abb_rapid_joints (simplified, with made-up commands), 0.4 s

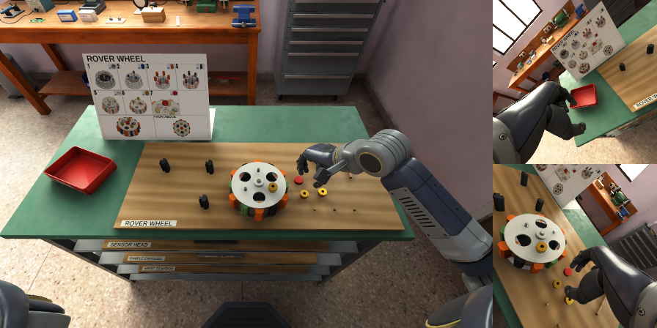R joints 64 52 -81 112 50 -74 11, 463 -175 124, -1 0 -100, 88 47 -1, 37, tips 15 21 124, 24 73 126, 6 73 125, -10 40 66, -22 39 60. L joints 93 69 -41 99 77 -102 -10, 357 500 303, 0 0 -100, -100 0 0, 25, tips 15 -19 125, 15 -75 126, 6 -44 75, -10 -40 66, -21 -39 59. Torso joints 603. Base. Head 0 52. Camera 107 1 638, 61 0 -79, 0 -100 0
T_ROB_R: MoveAbsJ [64.1,52.3,-81.2,112.5,49.8,-74.1,10.7], v10, fine, tool0;
T_ROB_R: g_MoveTo 37.3;
T_ROB_R: Set_thumb [14.8,20.9,124.2];
T_ROB_R: Set_index [24.2,73.3,125.6];
T_ROB_R: Set_middle [6.4,73.1,125.3];
T_ROB_R: Set_ring [-9.8,40.3,66.1];
T_ROB_R: Set_little [-21.5,38.9,59.7];
T_ROB_L: MoveAbsJ [93.4,68.8,-41.1,98.6,76.7,-102.2,-9.9], v10, fine, tool0;
T_ROB_L: g_MoveTo 25.2;
T_ROB_L: Set_thumb [15.3,-19.0,124.7];
T_ROB_L: Set_index [15.2,-74.9,125.7];
T_ROB_L: Set_middle [6.2,-43.6,74.6];
T_ROB_L: Set_ring [-10.3,-40.1,66.2];
T_ROB_L: Set_little [-21.2,-39.1,59.4];
Set_torso [603.4];
Set_base [0.0,0.0,0.0];
Set_head [0.1,52.0];

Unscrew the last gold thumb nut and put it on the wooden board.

T_ROB_R: MoveAbsJ [36.0,47.3,-79.3,114.8,15.2,-102.2,66.2], v300, fine, tool0;
T_ROB_R: Set_thumb [14.9,20.6,124.2];
T_ROB_R: Set_index [24.2,73.4,125.6];
T_ROB_R: Set_middle [6.4,72.9,125.2];
T_ROB_R: Set_ring [-9.8,40.4,66.0];
T_ROB_R: Set_little [-21.4,39.7,59.3];
T_ROB_L: g_MoveTo 25.3;
T_ROB_L: Set_thumb [15.2,-19.1,124.7];
T_ROB_L: Set_index [15.1,-75.0,125.7];
T_ROB_L: Set_middle [6.3,-43.7,74.9];
T_ROB_L: Set_ring [-10.4,-40.2,66.4];
T_ROB_L: Set_little [-20.9,-39.1,59.2];
Set_base [0.1,0.0,0.0];
Set_head [0.2,52.0];
